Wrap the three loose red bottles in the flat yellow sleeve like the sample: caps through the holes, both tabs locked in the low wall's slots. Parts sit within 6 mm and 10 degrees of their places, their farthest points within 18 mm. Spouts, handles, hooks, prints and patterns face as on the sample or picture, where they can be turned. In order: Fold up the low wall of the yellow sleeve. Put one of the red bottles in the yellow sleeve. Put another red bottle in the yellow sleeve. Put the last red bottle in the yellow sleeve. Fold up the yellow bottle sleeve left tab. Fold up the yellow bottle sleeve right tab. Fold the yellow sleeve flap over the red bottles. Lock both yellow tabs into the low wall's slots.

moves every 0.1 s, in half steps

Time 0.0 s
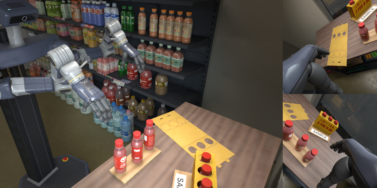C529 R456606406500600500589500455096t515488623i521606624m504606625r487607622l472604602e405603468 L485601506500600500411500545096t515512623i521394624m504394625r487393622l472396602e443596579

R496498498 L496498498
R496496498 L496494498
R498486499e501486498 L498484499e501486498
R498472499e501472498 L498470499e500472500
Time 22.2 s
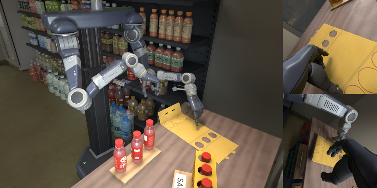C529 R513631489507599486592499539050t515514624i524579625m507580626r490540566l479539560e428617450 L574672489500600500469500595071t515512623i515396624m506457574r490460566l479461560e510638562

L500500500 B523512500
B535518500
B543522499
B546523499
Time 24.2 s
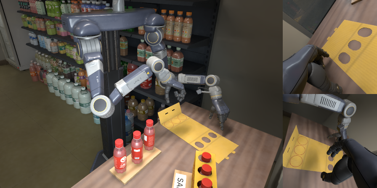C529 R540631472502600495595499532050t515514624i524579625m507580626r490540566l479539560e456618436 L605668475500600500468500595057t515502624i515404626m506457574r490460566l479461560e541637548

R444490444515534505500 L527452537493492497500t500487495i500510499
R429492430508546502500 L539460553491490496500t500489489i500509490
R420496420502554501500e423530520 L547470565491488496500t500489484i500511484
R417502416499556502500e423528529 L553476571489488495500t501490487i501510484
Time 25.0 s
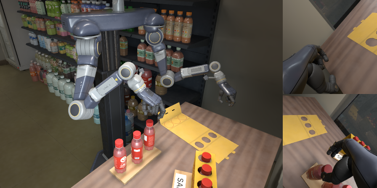C529 R512632442501600501594500465050t515514624i524579625m507580626r490540566l479539560e427631449 L624656499507599486454515588025t517481607i516426608m506457574r490460566l479461560e543637552

R470512473499518502500 L521490527496494498500t500498500i500502500m500499500r500499500
R486506487497510501500 L509496513t500499499i500503499m500500499
R495502498 Lt500495499i501506498m500500497r500500497l500500498
Lt500501500i500501500m500501500r500501500l500499500
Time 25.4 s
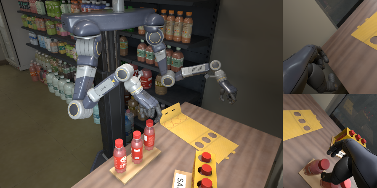C529 R508634438500600500590500456050t515514624i524579625m507580626r490540566l479539560e425633453 L627655503508599485452517586018t516477605i517431606m506456572r490460564l479461559e544636553

Lt500501501i499497501m500500501r500500501l500500501
Lm500500502
hold
R499498502
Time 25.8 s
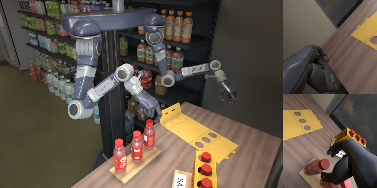C529 R508634438500600500590500457050t515514624i524579625m507580626r490540566l479539560e425633453 L627655503508599485452517586021t516479607i517427607m506457574r490460566l478461560e544636553

L499498502
hold
hold
hold
R500510500t500505500i500495500m500494500
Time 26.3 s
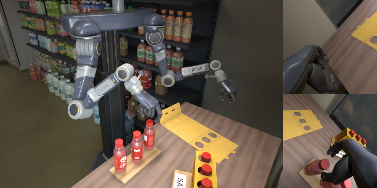C529 R508634438500600500590500457050t515514624i524579625m507580626r490540566l479539560e425632453 L628655503508599485452517586021t516479607i517427607m506457574r490460566l478461560e544636553

R502522501
R500528500502500501500t500505500i500495500m500494500
R500528500t500504500i500495500m500494500
R498522499t500504500i500495500m500494500
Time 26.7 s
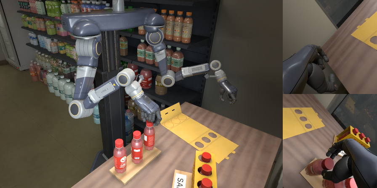C529 R509640438500600501590501457036t515520625i524572626m506571626r490540566l479539560e424635458 L628655503508599485452517586021t516479607i517427607m506457574r490460566l478461560e544636553

R497514501t500504500i500495500m500494500
R497506501t500505500i500495500m500494500
Rt500505500i500495500m500498500
Rt500500499i500495500m500500499
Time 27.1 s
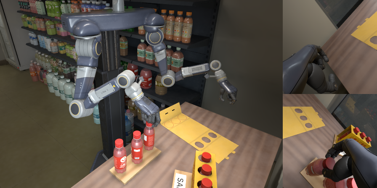C529 R509641438500600500590501457027t515524625i524565626m507567626r490540566l479539560e424636460 L628655503508599485452517586021t516479607i517427607m506457574r490460566l478461560e544636553

Ri500494500
Rt500502499i500499499m500498499
Rt501514498i499496498m500493498r500501499l500500499
Rt502523495i499493497m499490497r500500497l501500497
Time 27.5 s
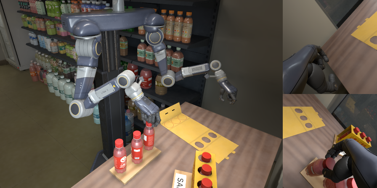C529 R509641438500600500590501457025t515525624i524564625m507566625r490540565l479539559e424636460 L628655503508599485452517586021t516479607i517427607m506457574r490460566l478461560e544636553

Rt502519495
Rt502520494i499491497m499489496r500500497l501501497
R497496501i498490497m500489496r500500497l501500497
R499486502t501520494l500500498
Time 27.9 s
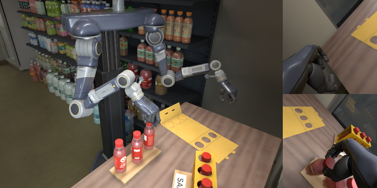C529 R509641438499600501590501457023t516526624i524564625m506566625r490540561l479539555e424636460 L628655503508599485452517586021t516479607i517427607m506457574r490460566l478461560e544636553

R504476506501498498500r500500497l500500498
R512478521501484498500t501522493i498489497m500488495l500500498
R525484536500470500500t502525492i498488496m500487495r500501497l500501498
R538492551500458500500t502527491i498487496m499486494l500501498e519480454 L497498501
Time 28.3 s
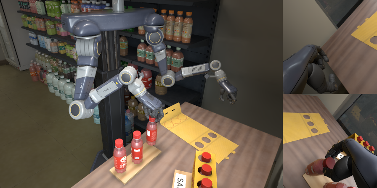C529 R513637443500600501596500471023t515526624i523563625m507566625r490540558l479540553e426633454 L627655503508599485452517586021t516479607i517427607m506457574r490460566l478461560e544636553

R548496564500450500500e526478453
R555498571500444500500r500501499l500501499e539474449
R560498576501438498500e552470449
R561498578501436498500e561468453
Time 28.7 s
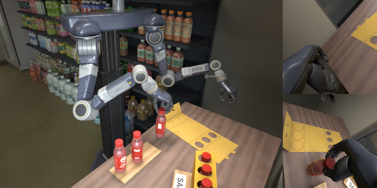C529 R526637459499600501599501516022t515527624i523563625m505566625r490541557l478541551e435627443 L627655503508599485452517586021t516479607i517427607m506457574r490460566l478461560e544636553

R561496578501438498500r499501499l500501499e571464460
R561496578501438498500e581462467
R561498578501436498500e588460476
R563498579501436498500e594456488
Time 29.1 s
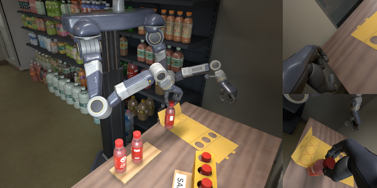C529 R540637477499600500580501560022t515527624i523563625m505566625r490542556l478542551e453619435 L627655503508599485452517586021t516479607i517427607m506457574r490460566l478461560e544637553

R563496579501438498500
R561498578501438498500
R560500576501438498500
R554500569501442498500
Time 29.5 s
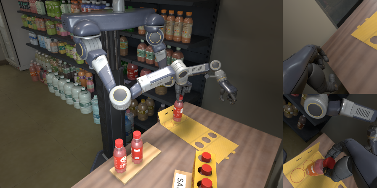C529 R554637494499600500544501590022t515527624i523563625m505566625r490542556l478542551e476608439 L628655503508599485452517586021t516479607i517427607m506457574r490460566l478461560e544636553

R548504564501448498500
R538508552501458498500
R527510541501466498500
R518508528501476498500
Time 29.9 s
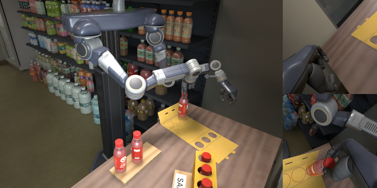C529 R562640505499600500514500599022t515527624i523563625m505566625r490542556l478542551e491601450 L628655503508599485452517586021t516479607i517427607m506457574r490460566l478461560e544636553

R511504518501484498500
R503500508
R498498504
hold
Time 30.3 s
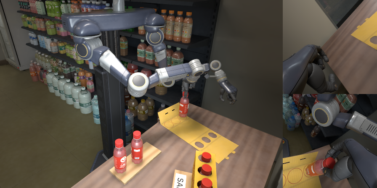C529 R564640506499600500510500600022t515527624i523563625m505566625r490542556l478542551e494600453 L628655503508599485452517586021t516479607i517427607m506457574r490460566l478461560e544636553

hold
Rt501526491m500486494r500501500
R496498498
hold
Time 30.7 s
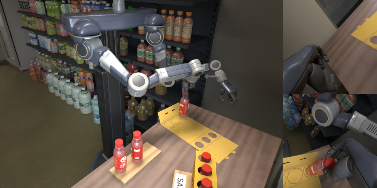C529 R564641506499600500510500600022t514527624i523563625m505566625r490543556l478542551e494600453 L628655503508599485452517586021t516479607i517427607m506457574r490460566l478461560e544636553

hold
R496496500
hold
hold
R496504500
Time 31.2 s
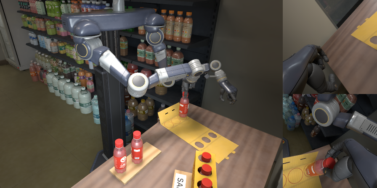C529 R564640506499600500510500600022t514527624i523563625m505566625r490543556l478542551e494600453 L628655503508599485452517586021t516479607i517427607m506457574r490460566l478461560e544636553

R493512501500498500500
R495512502
R497508501
hold
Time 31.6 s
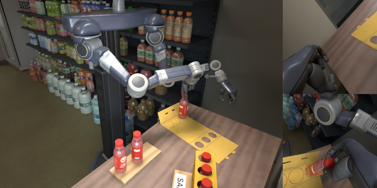C529 R563644506499600500509500600022t514527624i523563625m506566625r490543556l478542551e493601453 L628655503508599485452517586021t516479607i517427607m506457574r490460566l478461560e544636553

R496498500
hold
hold
R497500501t501520494i499490497m500489496
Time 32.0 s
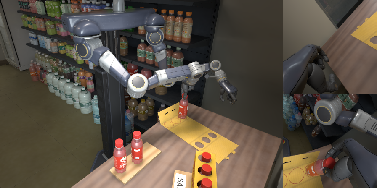C529 R563644506499600500509500600022t514527624i523563625m506566625r490543556l478542551e493601453 L628655503508599485452517586021t516479607i517427607m506457574r490460566l478461560e544636553

Rt500507499i500497499m500496499
R497500501t500499500i500501500m500501500
Rt500498500i500502500m500502500
Rt500498500i499503500m500503500
R496498500t500497500i500504500m500504500
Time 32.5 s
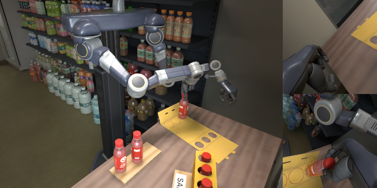C529 R563644506499600500509500600029t514523624i523566625m506569625r490543556l478542551e493601453 L628655503508599485452517586021t516479607i517427607m506457574r490460566l478461560e544636553

R496482500t501489500i500513500m500512500r500498504l500498504e503488493
R495464496t501490500i500512500m500510500r500499504l500499503
R481454478500506500500t501494500i500509500r500498507l501498506
R463452457500512500500m501502500l501500503
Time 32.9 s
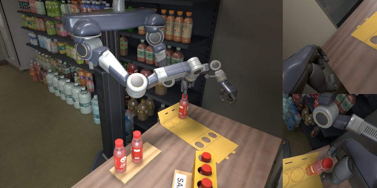C529 R561636503500600500512500599050t515514624i523579625m506579625r490541562l478540556e492599450 L628655503508599485452517586021t516479607i517427607m506457574r490460566l478461560e544636553

R442462430500516500500r500500503l500500503
R430474413500520500500r500500502l500500502e425524433
R425484409500522500500r500500502e415524437
R423490408499522502500
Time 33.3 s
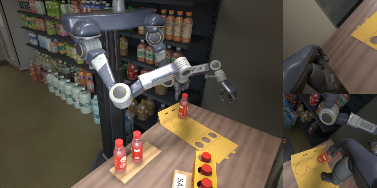C529 R546631484500600500527500596050t515514624i523579625m507580625r490540565l478540558e476604436 L627655503508599485452517586021t516479607i517427607m506457574r490460566l478461560e544637553

R423492408499520502500r500500501l501500501
R423494408499520502500r500500501
R424496406500522500500
R425498404500522500500l500499501e409518483
